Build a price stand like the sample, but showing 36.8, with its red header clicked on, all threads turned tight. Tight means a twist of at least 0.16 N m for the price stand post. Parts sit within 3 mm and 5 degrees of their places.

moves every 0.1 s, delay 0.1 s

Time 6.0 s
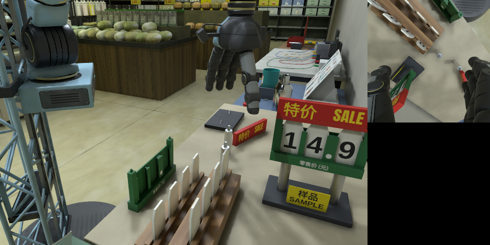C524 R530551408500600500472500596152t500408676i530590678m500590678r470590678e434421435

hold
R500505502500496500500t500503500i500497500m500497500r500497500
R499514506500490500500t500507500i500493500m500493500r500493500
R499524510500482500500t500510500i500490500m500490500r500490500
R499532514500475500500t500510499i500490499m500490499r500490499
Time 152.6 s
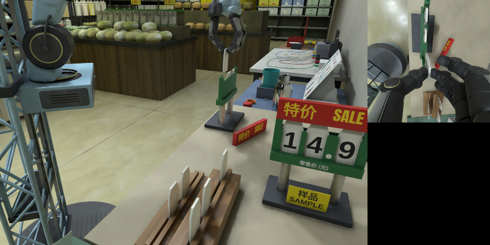C524 R538539505511599494590488458000t500488676i530525678m500511677r470525678e431414484

hold
hold
R499500499
hold
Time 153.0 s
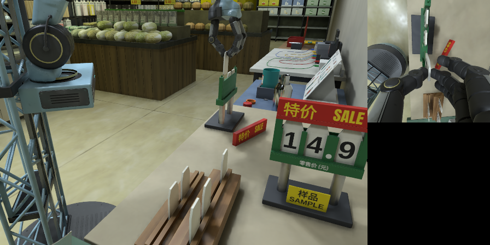C524 R539541505511599495590488458000t500488676i530525678m500511677r470525678e433415484

R499501499501501500500
R498502500501502500500
R498504500
R499505500
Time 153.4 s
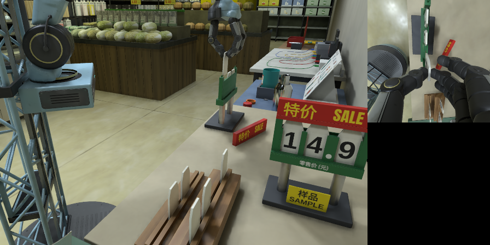C524 R538542505511599496590488457000t500488676i530525678m500511677r470525678e432415484

R500506500
R500505499
R500505500
R500505500
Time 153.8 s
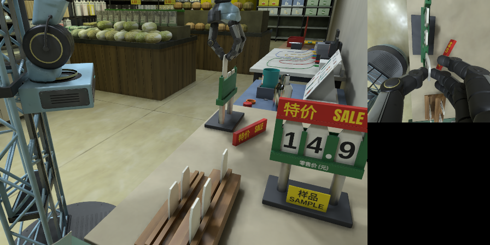C524 R538544505511599495589488457000t500488676i530525678m500511677r470525678e433415484

R500506500
R500505500
R500505500
R501505500
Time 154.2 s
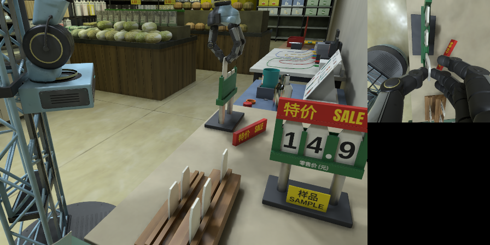C524 R538546505511599495589488457000t500488676i530525678m500511677r470525678e434416485

R501506500
R500505499
R500505499
R500505500
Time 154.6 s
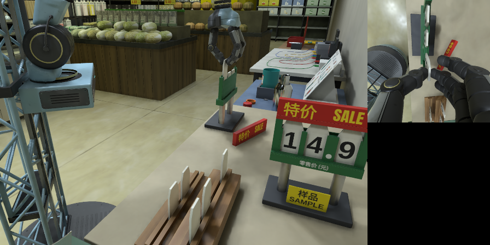C524 R538548505511599495589488457000t500488676i530525678m500511677r470525678e436416485

hold
hold
hold
R500506500
R500512500
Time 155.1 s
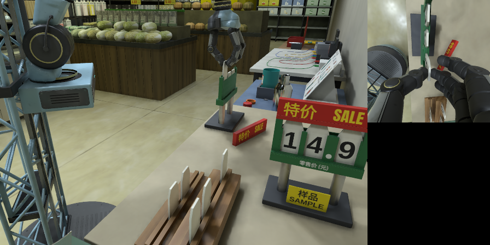C524 R538550505511599495589488457000t500488676i530525678m500511677r470525678e436416485

R500517500
R499519500
R499519500
R500517500
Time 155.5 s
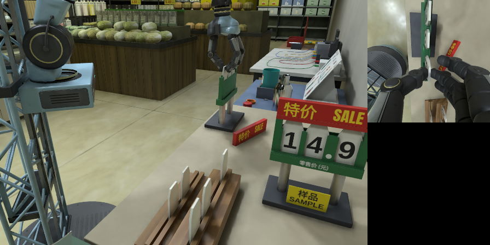C524 R538556505511599495589488457000t500488676i530525678m500511677r470525678e440418486

R500514500
R500512500
R500509500
R500505500
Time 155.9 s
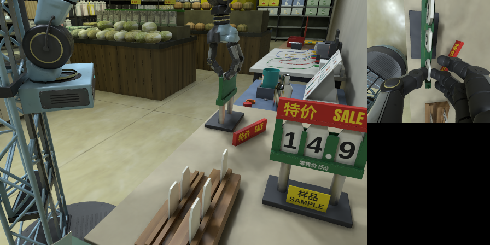C524 R538562505511599495589488457000t500488676i530525678m500511677r470525678e443419487

R500502500
hold
hold
hold
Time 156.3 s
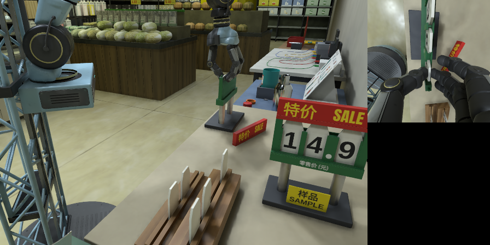C524 R538564505511599495589488457000t500488676i530525678m500511677r470525678e444420487

Rt500501500m500497499
Rt500501500m500499500
Rt500499500i500501500m500500499r500501500
Rm500500499
Rt500499499i500502500m500500499r500502500
Ri500502500m500501500r500502500
Rt500495500i500505500m500505500r500505500
Rt500486500i500508500m500513500r500508500
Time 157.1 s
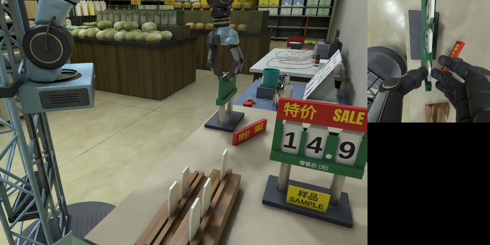C524 R538564505511599495589488457004t500486676i530528678m500514677r470527678e444420487

Rt500483500i500511500m500515500r500511500
Rt500486500i500509500m500512501r500509500
Ri500505500r500505500
Rt500496500i500501500r500501500
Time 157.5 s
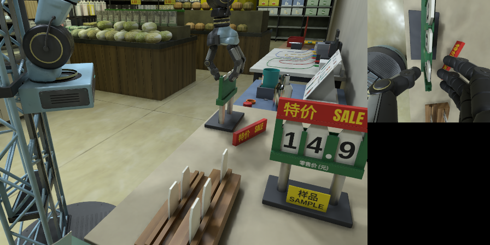C524 R538564505511599495589488457033t500471676i530538678m500528678r470538678e444420487

Ri500499500r500499500
Ri500498500r500498500
R500498500i500497500r500497500
R500496500i500497500r500497500
R500492500i500497500r500497500
R500488500i500497500r500497500
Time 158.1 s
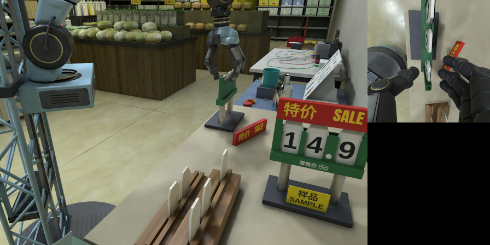C524 R538563505511599495589488457039t500468676i530536678m500530678r470536678e443420487

R501483499i500497500r500497500
R504481497i500497500r500497500
R511483492500502501500i500497500r500497500
R520489486500504501500
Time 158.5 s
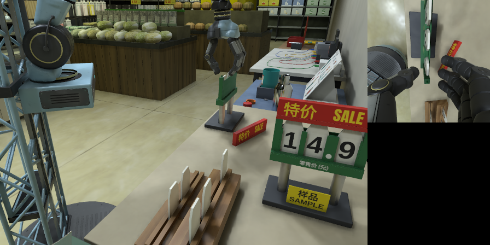C524 R538558505511599495589488457039t500468676i530533678m500530678r470533678e440418486

R528499481500506501500
R532507478500507500500
R534516476500508500500
R534525476500509500500
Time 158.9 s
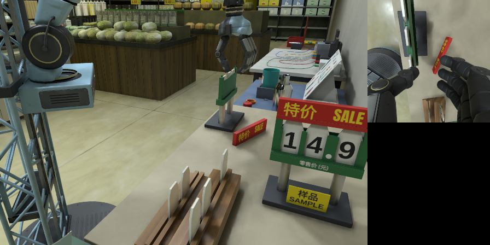C524 R549555498510599495586489450039t500468676i530531678m500530678r470531678e447421485

R532536478500510500500
R529545481500510500500
R523551484500510500500e539529500
R517553489500510500500e536529501
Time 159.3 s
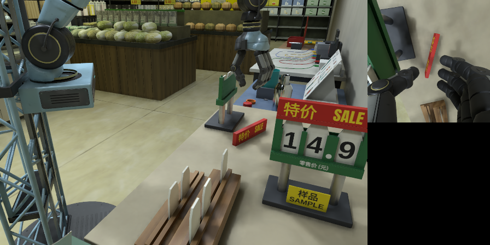C524 R562569489508600494579490439039t500468676i530531678m500530678r470531678e463431486

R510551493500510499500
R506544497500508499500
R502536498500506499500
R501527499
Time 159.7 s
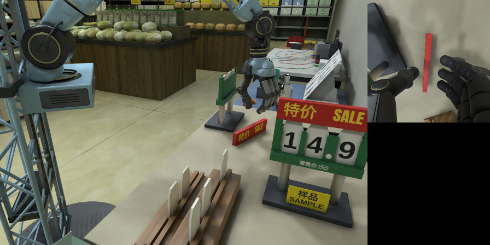C524 R567589485506600493570491429039t500468676i530531678m500530678r470531678e476442487

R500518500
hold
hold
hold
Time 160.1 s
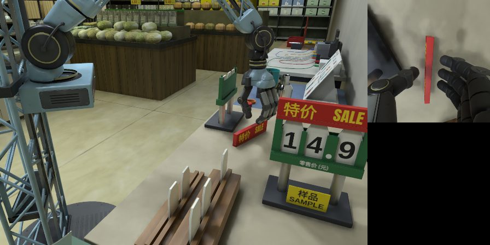C524 R567598485506600493568490427039t500468676i530531678m500530678r470531678e480447488

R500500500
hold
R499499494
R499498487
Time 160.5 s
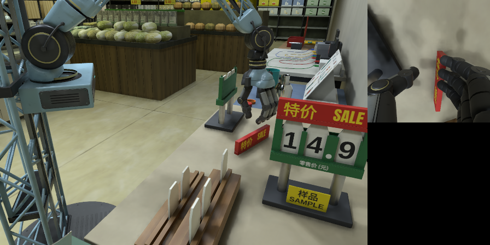C524 R567597485507600493568490427039t500468676i530531678m500530678r470531678e480446488

R498497479
R498497475500499500500
R498500477
R498504482500499500500
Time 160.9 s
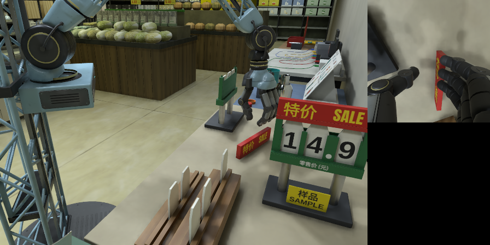C524 R567597477507600493568490427039t500468676i530531678m500530678r470531678e480445484

R498505490
R499502496
hold
hold
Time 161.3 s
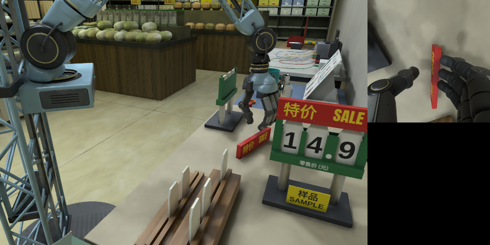C524 R566598472507600493569490428039t500468676i530531678m500530678r470531678e480446481

R500497490500499500500
R500495481500498500500
R499498477501498500500
R499502481501498500500
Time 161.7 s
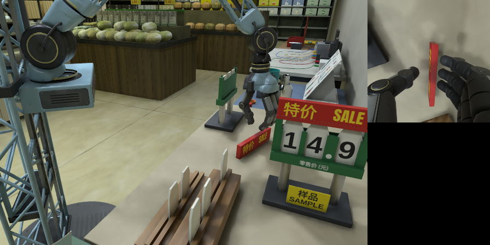C524 R566597469507599493570490429039t500468676i530531678m500530678r470531678e480445479

R499503489500498500500
R500501496
hold
hold
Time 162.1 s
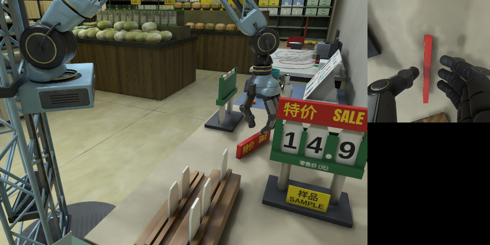C524 R566597464507600494571490431039t500468676i530531678m500530678r470531678e480445475

R500507500t500502500i500499500m500498500r500499500
R499515501t500505500i500495500m500495500r500495500
R499521501
R499522501i500496500r500496500
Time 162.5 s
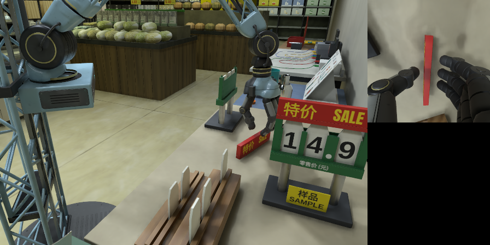C524 R566600464507600493571490431036t500469676i530529678m500528678r470529678e481447475

R499519500t500505498m500497499
R500514500t500501500m500499500
R500508500i500499500r500499500
Rm500501500
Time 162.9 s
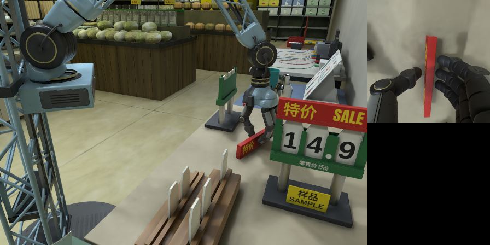C524 R566608464507600493571490431027t500474675i530526678m500524678r470526678e485451475

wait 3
Rt500501500i500499500m500499500r500499500
Rt500505500i500496500m500496500r500496500
Ri500496500r500496500
Rt500505500i500496500m500496500r500496500
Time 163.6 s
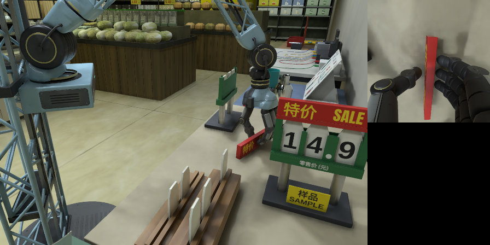C524 R566609464507600493571490431027t500474676i530524678m500524678r470524678e486451475

Rt500505500i500496500m500496500r500496500
Rt500504500i500496500m500496500r500496500
Rt500504500i500496500m500496500r500496500
Rt500504500i500496500m500496500r500495500
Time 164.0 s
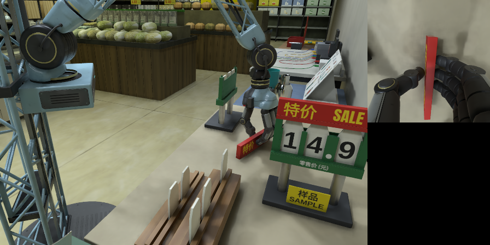C524 R566609464507600493571490431016t500480676i530519678m500519678r470519678e486451475

Rt500499500i500495500m500495500r500500501
Rt500505498i500498499m500498499r500498499
Rt500517493i500493497m500493497r500492497
Rt500528486i500488494m500488494r500486494
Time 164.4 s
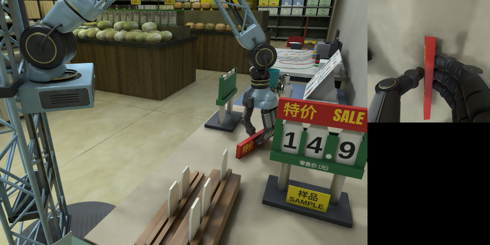C524 R566609464507600493571490431012t500481676i530516678m500516678r470517678e486451475

Rt500529485i500486494m500486494r500485494
Ri500485494m500485494r500484494
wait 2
R500492500
R500484501500499500500
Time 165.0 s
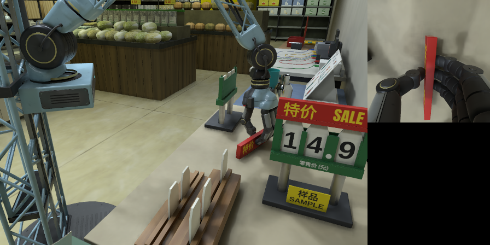C524 R566609464507600493571490431010t500483675i530516677m500516677r470516678e486451475

R498473505500498500500
R496466510500497500500
R495457518500495500500
R493453526500494501500e473474506
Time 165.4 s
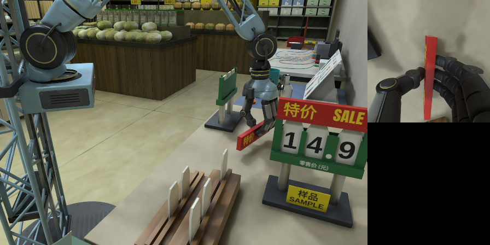C524 R565601465507600494573490432010t500483675i530516677m500516677r470516678e480445476

R491450534500493501500
R490450539500493500500
R489451544500493500500
R488453546499493501500
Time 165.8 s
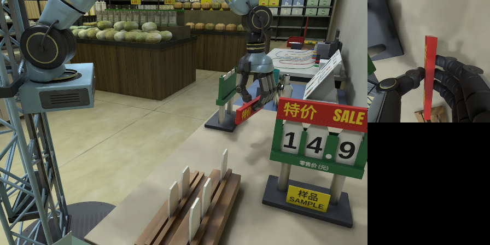C524 R562582477508600494578490439010t500483675i530516677m500516677r470516678e468434480

R487455548499492501500
R487457549500492501500
R487461550500493500500
R488466549500494500500
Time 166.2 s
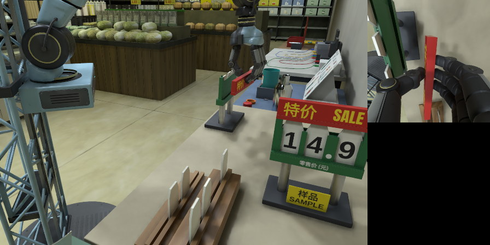C524 R557563496509599494584490447010t500483675i530516677m500516677r470516678e456426486

R489473546500494501500
R490480539500495501500
R493493529
R495502521501499500500
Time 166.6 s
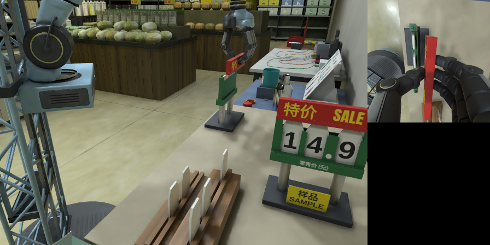C524 R552549515509599495589490455010t500483675i530516677m500516677r470516678e449423491

R497505511
hold
hold
hold
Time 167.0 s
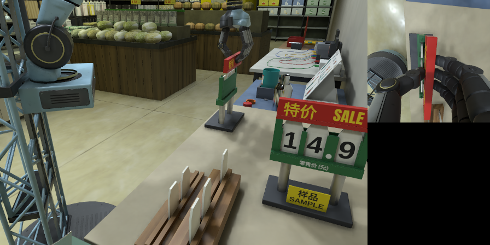C524 R551550523509600496590490457010t500483675i530516677m500516677r470516678e449423493

hold
R498500501499500500500
R495500502498499499500
R494500503
R494500503
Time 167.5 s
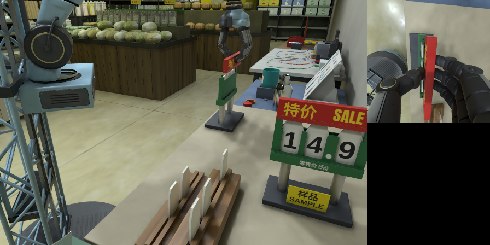C524 R550550523509599495590489457010t500483675i530516677m500516677r470516678e448423493

R496501502
R496502502
R497501501
R497501501
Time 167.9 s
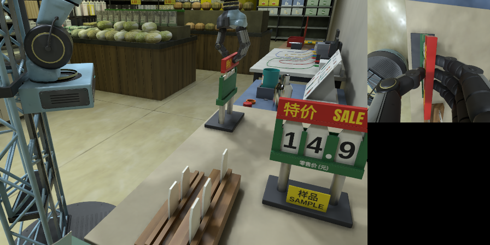C524 R548550524510599494590489458010t500483675i530516677m500516677r470516678e447422494

R499502500
R499502500
R500502499
R500502500
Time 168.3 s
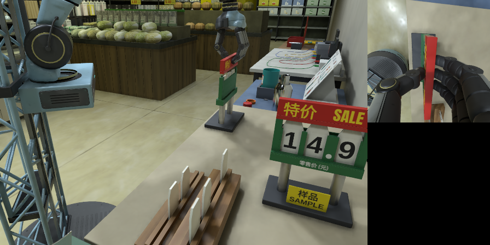C524 R547551525510599494590489458010t500483675i530516677m500516677r470516678e447422494

R500503500
R500503500
R500502500
R500502500
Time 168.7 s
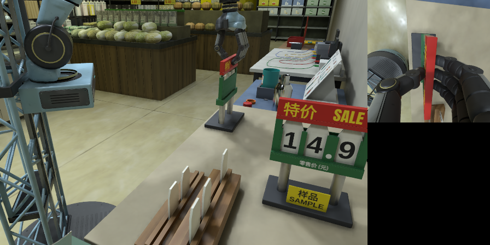C524 R547552525510599494590489458010t500483675i530516677m500516677r470516678e447423494

R500502500
R500502499
R500502499
R500501500
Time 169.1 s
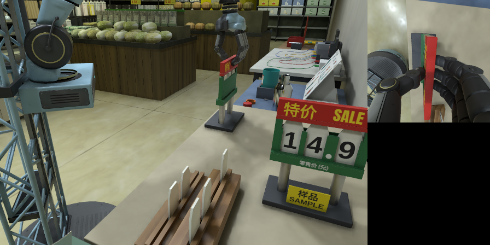C524 R547553524510599494590489458010t500483675i530516677m500516677r470516678e448423494

hold
hold
hold
R500501500
R500502500
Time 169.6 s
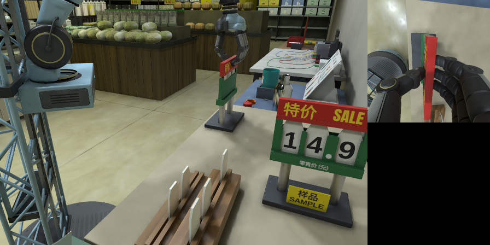C524 R547553525510599494590489457010t500483675i530516677m500516677r470516678e448423494

R500503500
R500503500
R500504500
hold
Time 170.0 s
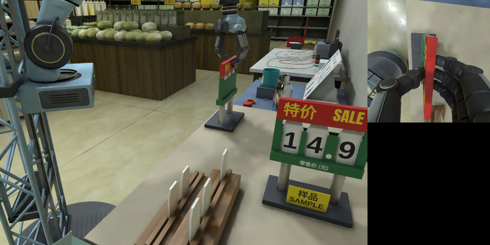C524 R547554525510599494590489457010t500483675i530516677m500516677r470516678e448423494

R500505500
R500507500
hold
R500508500t500526487i500484494m500484494r500485494
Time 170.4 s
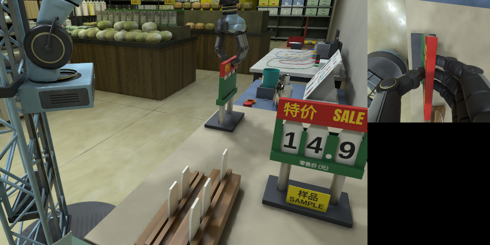C524 R547554525510599494590488457009t500483675i530516677m500516677r470516678e448423494

R500509500
R500510500
R500511500t500527486i500485494m500485494
R500512500
R500513500
R500514500
R501501500500500500500
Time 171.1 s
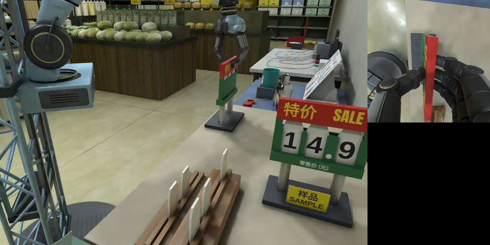C524 R547554524511599495590488457009t500484674i530516677m500516677r470517677e448423494

hold
hold
hold
hold
